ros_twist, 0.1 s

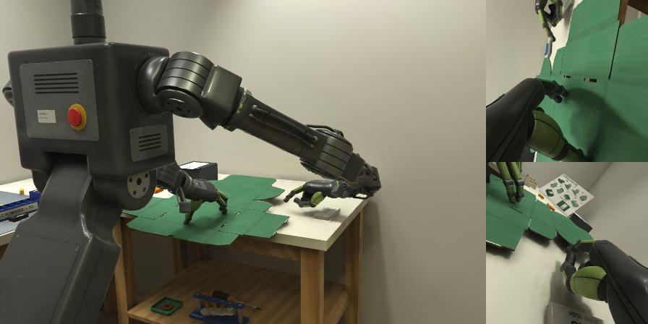R 539 -264 806, 12 48 -87, 21 85 49, 0, tips 33 78 94, 29 109 122, 5 41 64, -10 38 59, -22 38 55. L 366 -28 818, 45 34 -82, -77 62 -16, 96, tips 15 9 124, 24 -103 124, 6 -101 126, -10 -40 66, -21 -39 60. Base. Camera -601 -676 1184, 87 47 -18, 47 -88 -3

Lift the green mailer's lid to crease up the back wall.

right_twist: {linear: {x: 0.000, y: 0.000, z: 0.000}, angular: {x: 0.04, y: 0.00, z: 0.02}}
right_gripper: {position: 0.000}
right_thumb: {thumb_x: 0.000, thumb_y: 0.000, thumb_z: 0.000}
right_index: {index_x: 0.000, index_y: 0.000, index_z: 0.000}
right_middle: {middle_x: 0.000, middle_y: 0.000, middle_z: 0.000}
right_ring: {ring_x: 0.000, ring_y: 0.000, ring_z: 0.000}
right_little: {little_x: 0.000, little_y: 0.000, little_z: 0.000}
left_twist: {linear: {x: -0.009, y: -0.002, z: 0.008}, angular: {x: 0.03, y: -0.57, z: 0.02}}
left_gripper: {position: 0.081}
left_thumb: {thumb_x: 0.000, thumb_y: 0.000, thumb_z: 0.000}
left_index: {index_x: 0.000, index_y: 0.000, index_z: 0.000}
left_middle: {middle_x: 0.000, middle_y: 0.000, middle_z: 0.000}
left_ring: {ring_x: 0.000, ring_y: 0.000, ring_z: 0.000}
left_little: {little_x: 0.000, little_y: 0.000, little_z: 0.000}
cmd_vel: {linear: {x: 0.000, y: 0.000}, angular: {z: 0.00}}
